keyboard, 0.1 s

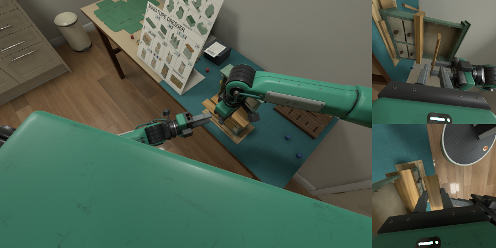R 151 573 325, 0 100 0, -75 0 -66, 34. L 83 578 329, 95 0 32, 0 -100 0, 28. Base. Camera 755, 0 89 47, 100 0 0

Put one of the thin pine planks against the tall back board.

R> x10
